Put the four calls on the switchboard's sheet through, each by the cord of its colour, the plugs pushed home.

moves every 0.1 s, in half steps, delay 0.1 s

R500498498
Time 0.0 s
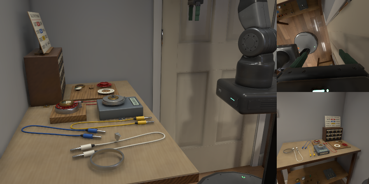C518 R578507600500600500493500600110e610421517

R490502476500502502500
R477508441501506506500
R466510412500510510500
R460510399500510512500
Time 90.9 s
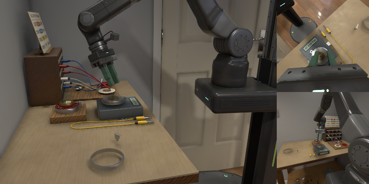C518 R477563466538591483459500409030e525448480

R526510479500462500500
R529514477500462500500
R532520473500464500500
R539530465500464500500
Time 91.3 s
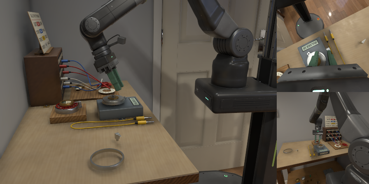C518 R482566460542591495487500401030e526449474

R545538458500466500500
R538536460500474500500
R530526473500482500500
R517514487500490500500
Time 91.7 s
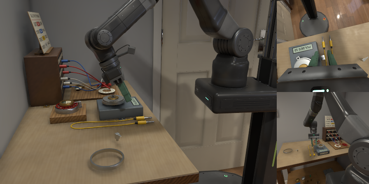C518 R490573452542591504509501400030e527452465

R509506496
hold
hold
hold
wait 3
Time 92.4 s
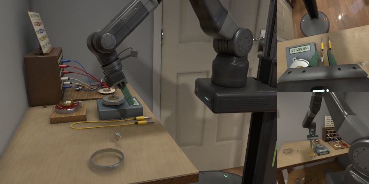C518 R492575451542591506512501401030e528452462

hold
R502498502
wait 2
R509518504498498500494
R517536505
R521542506500498500500
R520540504500498500500
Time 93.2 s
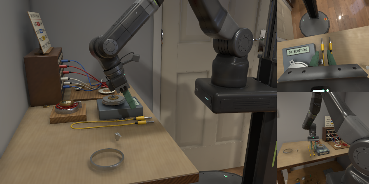C518 R494580451542590505513500401024e527454462

R520540504
R520536504
R520532504
R515528505500500502476
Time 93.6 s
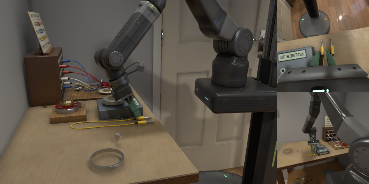C518 R498588452543590506514500401024e524458459

R509516506
R503504505
hold
hold
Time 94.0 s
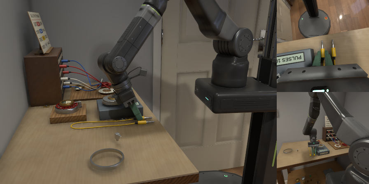C518 R499591452542591506514500401013e523459458

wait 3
R502470502498504500500
R502436502496508499500
R502408500496512499500
R500398500496516499500
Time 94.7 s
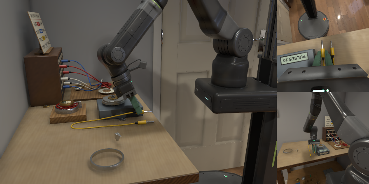C518 R499583453542591502510498400013e526455461

R495398503496524501500
R491410506498532502500
R486436508500536502500
R482462509500538502500
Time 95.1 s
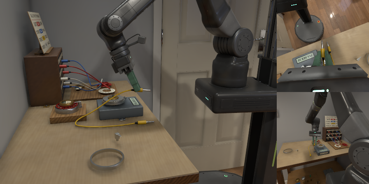C518 R498563453540591492490496401013e536442470

R480478510502538502500
R479482512501538504500
R479484512503538505500
R479486512503538505500
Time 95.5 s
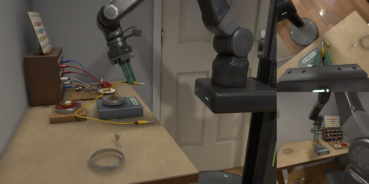C518 R493558455535592482462496408013e539439475

R479486512504538503500
R479484512504538503500
R477484512503538505500
R479484512504536503500
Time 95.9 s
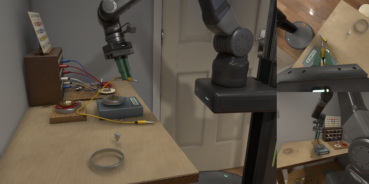C518 R488555458527593476437498422013e540437479

R479484514504536503500
R479484514504538503500
R479486514504538503500
R479486514504538503500
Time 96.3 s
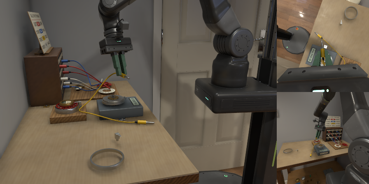C518 R483552460517594472418498443013e543435482

R477484514504538503500
R479484514504538501500
R477488516504538503500
R477490516504538503500
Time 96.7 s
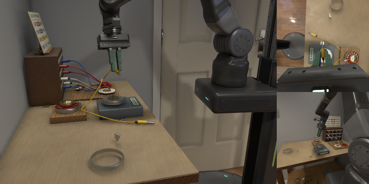C518 R478549463508595471405499468013e545433485

R476492518505538505500
R476492520505536505500
R474496519505536507500
R474498521504538509500
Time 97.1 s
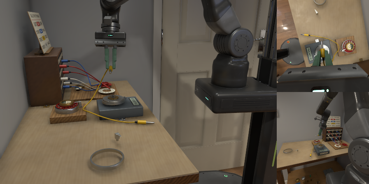C518 R472547467497596473400496496013e546432486

R474500521506538509500
R473502523508536510500
R471506523508534510500
R471508525510536510500
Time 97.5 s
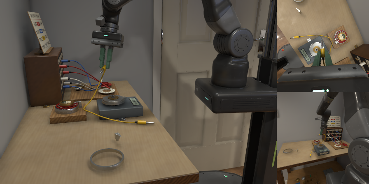C518 R466548472484597481403489523013e547432486

R470508527512536512500
R472508527512534512500
R472508527512534510500
R472510527512534510500
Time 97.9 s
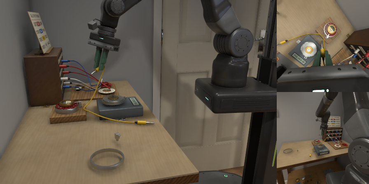C518 R459550478473596494414479546013e545433485

R472512527514534511500
R474512528514536511500
R476512528514536513500
R476514530513534515500
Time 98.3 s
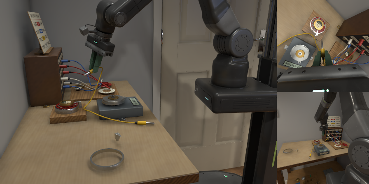C518 R453553484467594512430467563013e541436482

R476518530513532517500
R476520528514530521500
R481524527516526525500
R481524525515522527500
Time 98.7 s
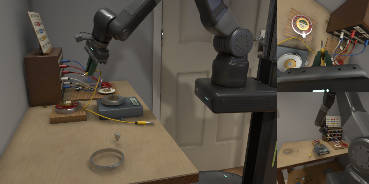C518 R447557490460586530451452573013e535440480

R483526525517518528500
R483530525519516530500
R476536530519512528500
R469540537518510524500
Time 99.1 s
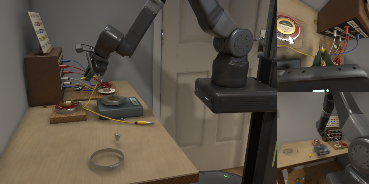C518 R444564495449572547473434570013e527447479

R461542544515506517500
R459544547510504512500
R458544549505502507500
R459542545503500505500
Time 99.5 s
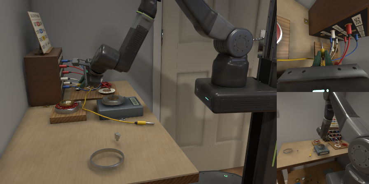C518 R435574504444561556484425564013e514459482

R464534540504500503500
R472526531504502503500
R484516517
R495506507
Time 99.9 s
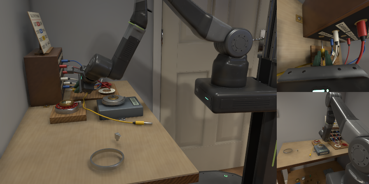C518 R427581512443558558486424563013e507468487

hold
R502498500
hold
hold
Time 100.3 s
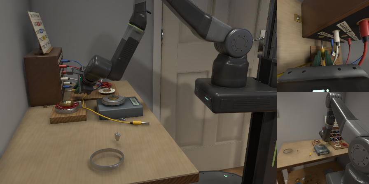C518 R427582513443558558486424563013e506470488

hold
hold
hold
R502498498
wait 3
R496496499
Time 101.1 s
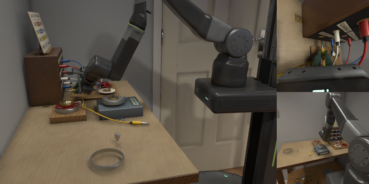C518 R427582512443558558486424563013e506470488

R490496498
R486498497
R486498497
R485498495
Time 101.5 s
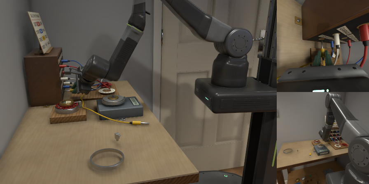C518 R424581512443558558486424563013e505470488

R483498495
R478498496
R476498496
R474498495
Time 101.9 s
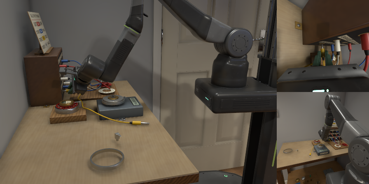C518 R420581511443558558486424563013e504472486

R471498492
R467498492
R467498492
R475496493
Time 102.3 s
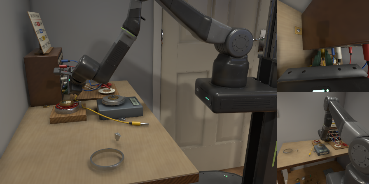C518 R416582510445559559486424563013e503475485

hold
hold
R490496498
R500496500499494506517
R502496500
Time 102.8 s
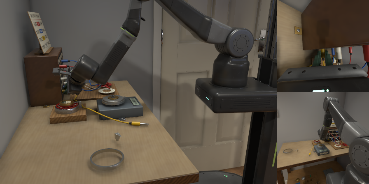C518 R416582510445559559486424563013e503476484

hold
hold
R504498501
hold
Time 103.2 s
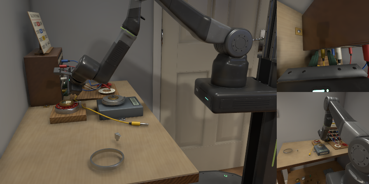C518 R416581510443558558486424563030e503475485

hold
hold
R517480485500498500500
R533458468498496500500
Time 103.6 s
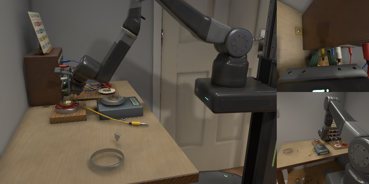C518 R416582510443558558486424563030e503475486

R540434453494486497500
R540424449491476494500
R548434450485478485500
R558456454480486476500
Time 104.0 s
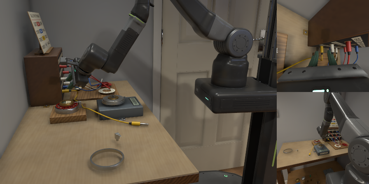C518 R424569501439561550478426564030e513461484

R561470459481492470500
R560476461484492466500
R560482461484488466500
R558486460486484469500
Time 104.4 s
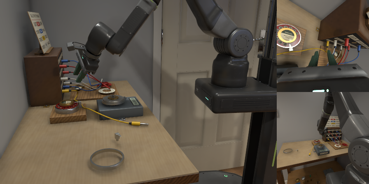C518 R436562491449579535458442570030e526448480

R554488461485478473500
R550490463486474475500
R543492465488472479500
R539496467487468483500
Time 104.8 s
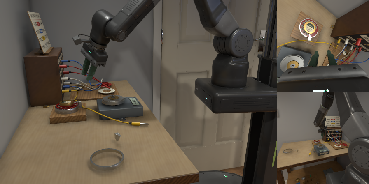C518 R447559483463591519437460567030e534441479

R534500470487466485500
R530500471486466487500
R528500471486466489500
R528500471488466490500
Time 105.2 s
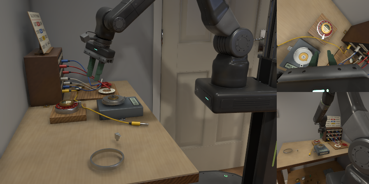C518 R455559476470595502419474553030e538438480

R530500471488466490500
R532500471488466488500
R532500473488464488500
R529502475490464488500
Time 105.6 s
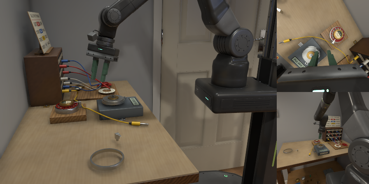C518 R461559469480597486407485532030e539437481

R527502477492464488500
R524502478492464490500
R526502481494464491500
R523502484496464491500
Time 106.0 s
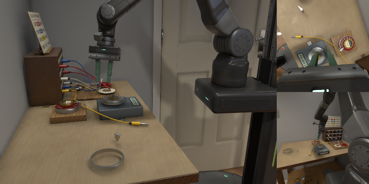C518 R466560464493597476400494507030e537438482

R521502486495464493500
R521504488495462495500
R518502489494462497500
R516502489494462497500
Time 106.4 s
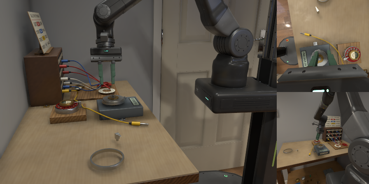C518 R471561460505596472402499479030e535440481

R514504492496462497500
R514504492496464497500
R514504490496464497500
R514504488496462497500
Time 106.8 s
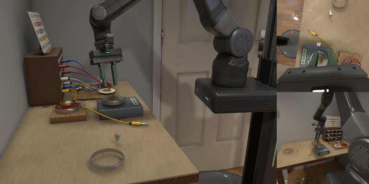C518 R473562458515595472412500453030e533442480

R515504487496462497500
R515506485496462497500
R514504480496462497500
R512504478496464497500
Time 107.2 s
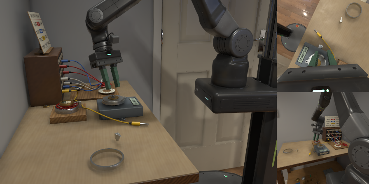C518 R476563455525594475429500430030e530445477

R513506476496464497500
R513506474497462495500
R515508472497462495500
R519514473499464496500
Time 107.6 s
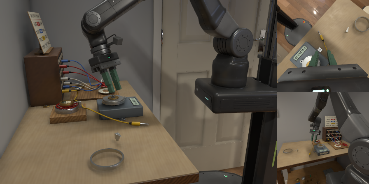C518 R479564450534592481451500413030e528448472

R529526477499464496500
R534536480499466496500
R532534484498472498500
R524528490498482500500
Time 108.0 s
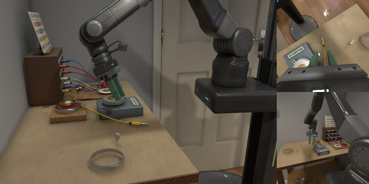C518 R484570444541591490477500403030e526452465

R515516497500490500500
R508506501
hold
hold
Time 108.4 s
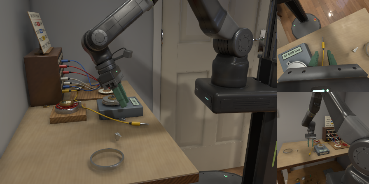C518 R487574443542591494486500401030e526454462

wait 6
R502498502
hold
hold
R510516500
R519534497
R525548497498498500500
